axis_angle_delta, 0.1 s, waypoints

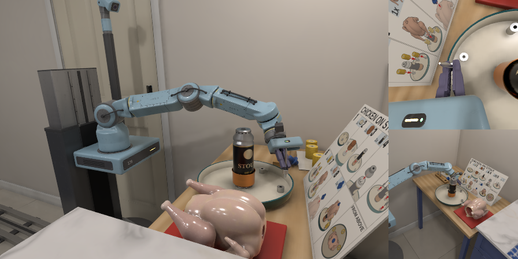R 847 -87 83, 38 -64 -67, -86 -51 0, 5. Base. Camera 899 -835 401, -42 87 -26, 91 42 -5

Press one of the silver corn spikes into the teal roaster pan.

position: 0.2 -0.6 -0.6; rotation: -0.18 0.92 0.34 0.6; gripper: 0.0
base: 0.0 0.0 0.0
